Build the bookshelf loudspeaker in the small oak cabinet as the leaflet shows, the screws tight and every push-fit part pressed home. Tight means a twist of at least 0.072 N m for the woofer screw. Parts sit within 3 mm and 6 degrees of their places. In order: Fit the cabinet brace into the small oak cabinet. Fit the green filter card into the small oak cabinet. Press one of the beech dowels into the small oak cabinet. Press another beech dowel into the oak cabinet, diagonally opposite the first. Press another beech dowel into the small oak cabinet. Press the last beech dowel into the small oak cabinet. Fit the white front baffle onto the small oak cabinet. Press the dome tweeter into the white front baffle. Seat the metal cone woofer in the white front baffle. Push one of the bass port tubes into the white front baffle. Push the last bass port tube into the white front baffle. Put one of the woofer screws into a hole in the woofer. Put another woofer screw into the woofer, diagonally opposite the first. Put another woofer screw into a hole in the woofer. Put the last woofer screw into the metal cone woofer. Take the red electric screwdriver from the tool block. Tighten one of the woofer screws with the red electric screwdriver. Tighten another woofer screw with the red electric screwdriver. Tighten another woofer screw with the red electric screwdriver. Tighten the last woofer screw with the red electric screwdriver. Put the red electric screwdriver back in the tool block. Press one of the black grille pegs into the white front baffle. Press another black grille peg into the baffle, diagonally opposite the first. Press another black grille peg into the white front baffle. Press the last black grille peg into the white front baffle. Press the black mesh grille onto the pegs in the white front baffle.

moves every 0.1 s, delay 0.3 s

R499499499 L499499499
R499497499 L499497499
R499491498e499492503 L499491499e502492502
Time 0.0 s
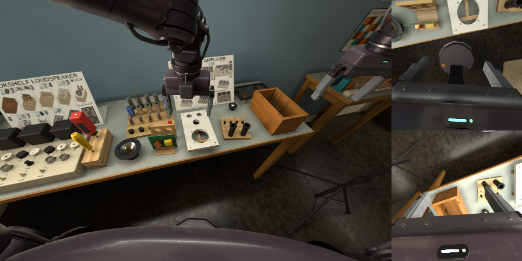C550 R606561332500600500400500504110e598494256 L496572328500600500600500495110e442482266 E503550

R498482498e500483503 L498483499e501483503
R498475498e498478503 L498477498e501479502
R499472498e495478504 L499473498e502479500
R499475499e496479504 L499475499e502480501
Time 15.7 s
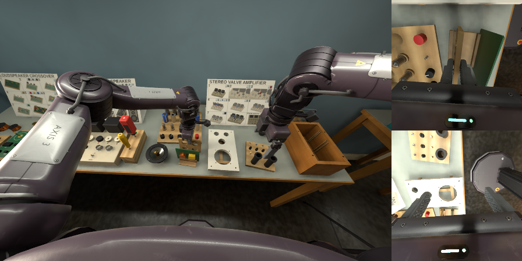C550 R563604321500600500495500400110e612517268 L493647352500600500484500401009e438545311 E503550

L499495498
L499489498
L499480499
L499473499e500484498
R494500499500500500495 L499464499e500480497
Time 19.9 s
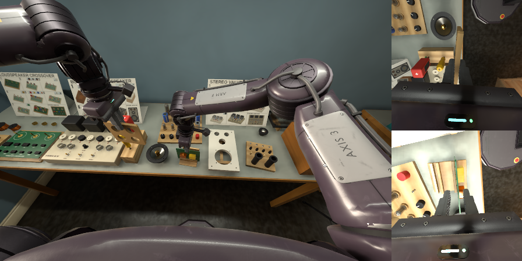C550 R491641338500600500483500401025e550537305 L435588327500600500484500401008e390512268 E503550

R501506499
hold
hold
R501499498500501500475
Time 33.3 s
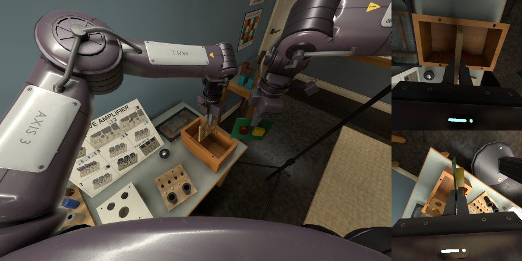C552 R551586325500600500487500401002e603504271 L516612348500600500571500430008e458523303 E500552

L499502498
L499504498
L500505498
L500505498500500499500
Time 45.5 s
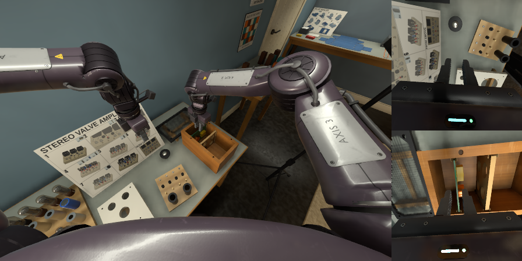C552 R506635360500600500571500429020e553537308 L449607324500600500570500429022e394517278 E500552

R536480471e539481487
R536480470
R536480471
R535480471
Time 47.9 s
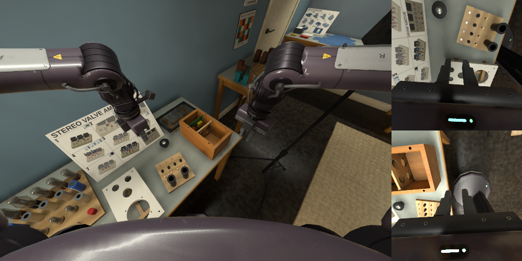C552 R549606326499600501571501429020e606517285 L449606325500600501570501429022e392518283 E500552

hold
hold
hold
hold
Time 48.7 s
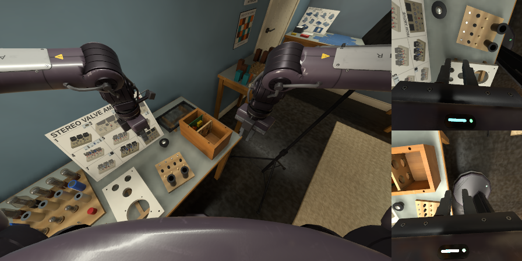C552 R549606325500600500571500429020e606517282 L449607325500600500570500429022e393518280 E500552

L508522485501503500500
L511530483501505500500
L513537482500505500500
L513540481500505500500e510513517
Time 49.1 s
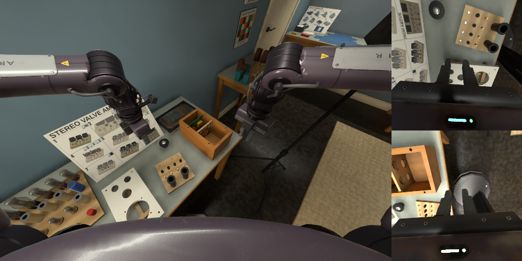C552 R549607324500600500571500429020e606517280 L451611322500600500569500428022e394519279 E500552

L514540480500506500500e511513518
L514540480500506500500e509523519
L513540480500506500500e506532518
L511539482500505499500e506538515
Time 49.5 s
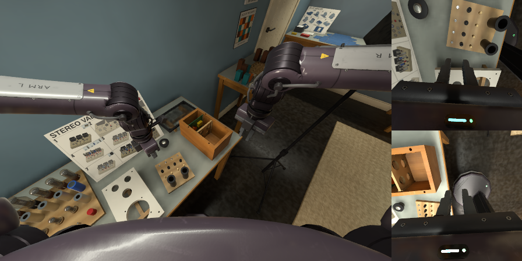C552 R549607325500600500571500429020e606517281 L456628314500600500563500422022e396524285 E500552

L508538487501503499500e506534512
L505536492501502500500
L503528495
L501517498e502515503
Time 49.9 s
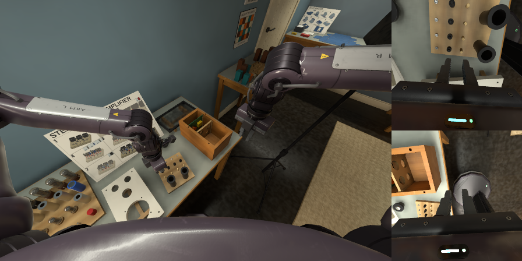C552 R549607325500600500571500429020e606517281 L462648306500600500556500417022e400541294 E500552

L500508498e499511500
hold
hold
hold
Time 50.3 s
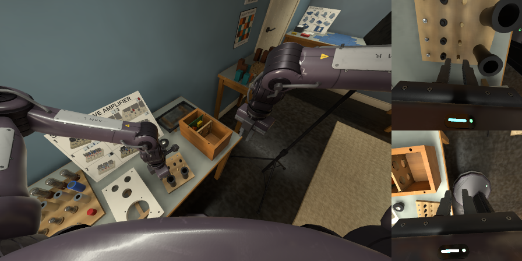C552 R549607325500600500571500429020e606517281 L462657305500600500555500417022e401546296 E500552

L500504499
L499510498
L499512497500501499500
L500512497
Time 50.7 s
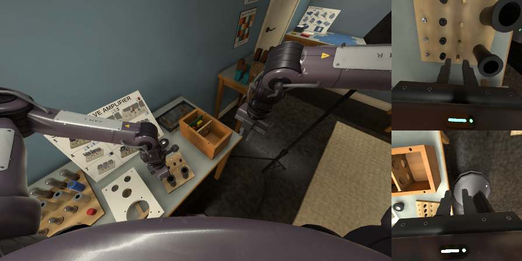C552 R549606325500600500571500429020e606517281 L463657305500600500555500417022e401547296 E500552

L500511497500500500500
L500508498
L500504499
hold
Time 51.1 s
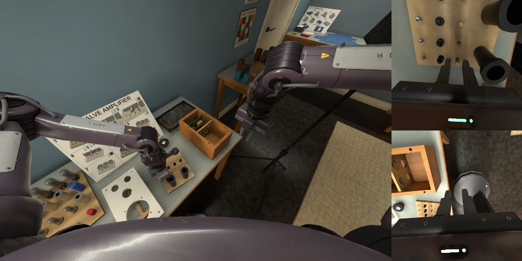C552 R549606325500600500571500429020e606517281 L462662304500600500555500416022e401550296 E500552

hold
L500499499500500500478
hold
hold
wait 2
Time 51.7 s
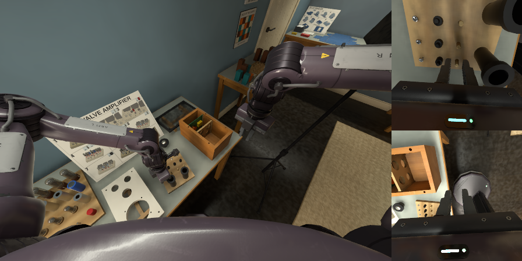C552 R549606325500600500571500429020e606517281 L463664304500600500555500416022e402552297 E500552

hold
R499500499 L500499499
R492502498500501500500 L500493499
R483505497 L500485499
R472510496500502500500 L499475499e495484496
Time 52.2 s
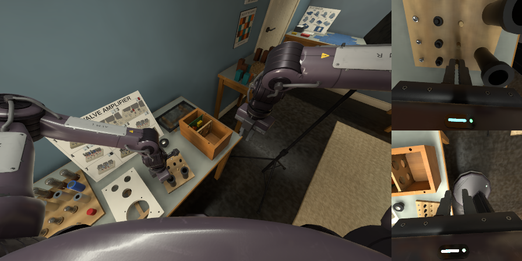C552 R549606325500600500571500429020e606517281 L463664304500600500555500416007e402552297 E500552

R462514495500504500500 L499466500e494478495
R456516495500504500500 L499458499e494477493
R454517495501504500500 L499454499e493475491
R454518494500504500500 L496453502
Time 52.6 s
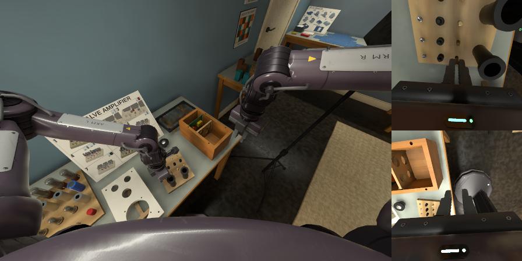C552 R542609324500600500569500428020e601517285 L462658304500600500555500416007e401548296 E500552

R454517495500504500500 L491453505
R454517495501504500500 L482458510
R454518495501504501500e458511517 L474464515
R454518495500504501500 L469469518e484484476
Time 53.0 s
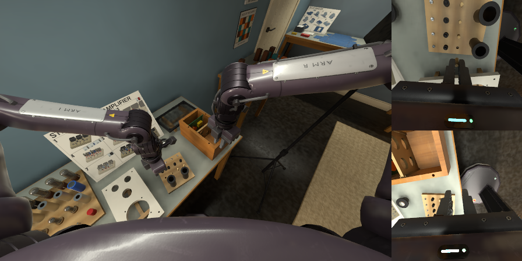C552 R523617322500600500564500424020e586520297 L462638305500600500555500416007e397537291 E500552

R456519495500504500500 L467472520e488482477
R461524495500504500500 L467472521e490488480
R468529496500503501500 L468472520e491493483
R478534497501502501500 L470474518e496489486
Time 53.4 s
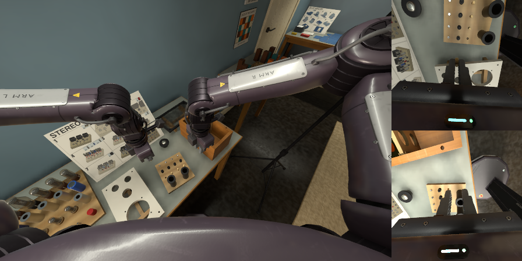C552 R500626320500600500559500419020e563527306 L450621313501600500555500416007e387528277 E500552

R486538498 L473477516e499488490
R494539498 L481482513e500492495
R499537499 L488488508
R501530499 L494494503
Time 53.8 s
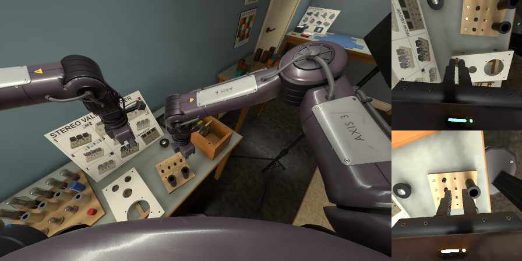C552 R487640319500600500555500417020e551537308 L436609321501600500555499416007e385524270 E500552

R502520499
R501509499
hold
hold
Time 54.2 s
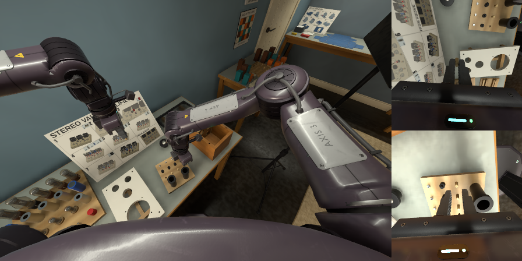C552 R485655319500600500556500417020e547546309 L430605325500600500555499416007e384523269 E500552

hold
hold
R502504499500501500500
R502510499
R502513499
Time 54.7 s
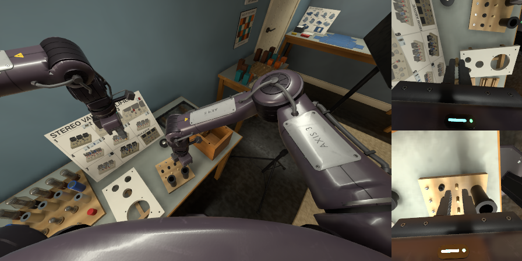C552 R485657319500600500556500417020e547546309 L430605325500600500555500416007e384523269 E500552

R501512500
R501510500
R501508499
hold
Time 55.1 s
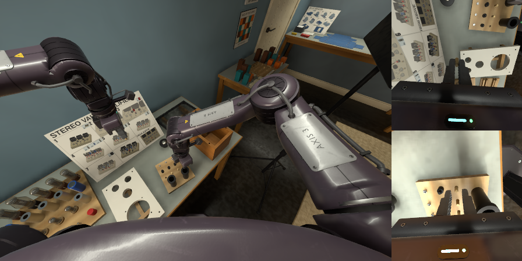C552 R486661319500600500555500416020e546550309 L430605325500600500555500416007e384523269 E500552

R501501499
R501499499500500500480
hold
R501499499
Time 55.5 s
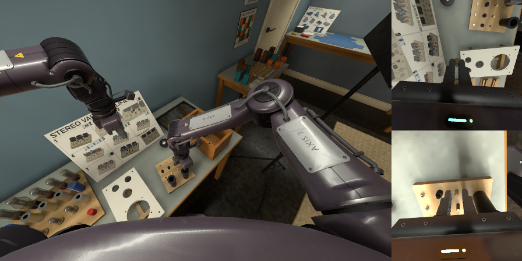C552 R486665319500600500555500416020e546551309 L430605325500600500555500416007e384523269 E500552

hold
hold
hold
R501498499
R501492499
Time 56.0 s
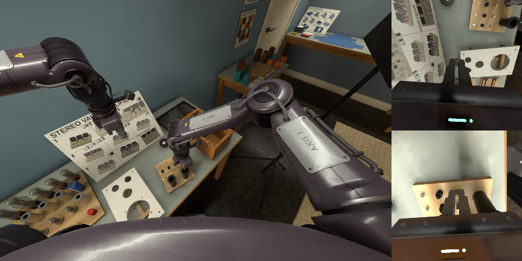C552 R486664319500600500555500416007e545551309 L430605325500600500555500416007e384523269 E500552

R501484499
R501472499
R501461499e505474499 L502499499
R502453499 L508501503500502500500
R502450499 L515503508500504500500
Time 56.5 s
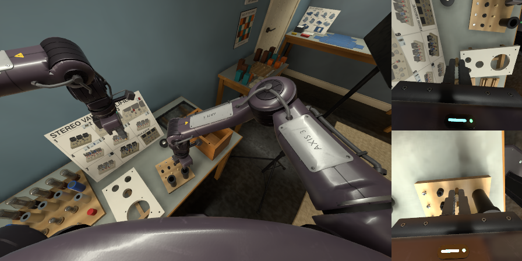C552 R486661319500600500555500416007e547549309 L430605325500600500555500416007e384523269 E500552

R504449499 L525507515500506500500
R507450500 L533509520500509500500
R518454501e520472493 L538511523501510500500e532494533
R530460501e529474491 L540511524501511500500
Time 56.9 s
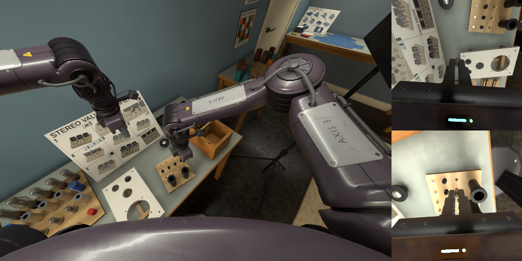C552 R486639320500600500555500416007e553534308 L435606328500600499551499414007e389522275 E500552

R540470501e538481491 L541511524501511500500
R547480501e542488490 L541511524501511500500
R550485502e544491488 L541511525501511499500
R551487503e543494485 L541511525500511499500
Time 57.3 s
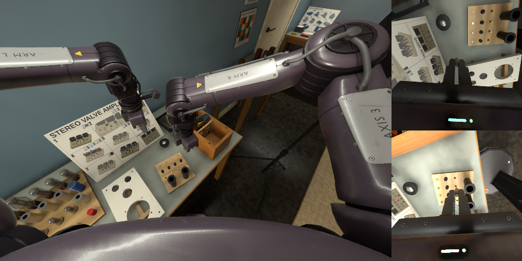C552 R493621320500600500555500416007e561524305 L449611337500600499539499408007e400520286 E500552

R550488502e542495482 L540511525500511500500
R550488502e540495479 L540512525501511500500
R550487502e537495477 L539511524501510500500
R550488502e532490473 L538512523501510500500
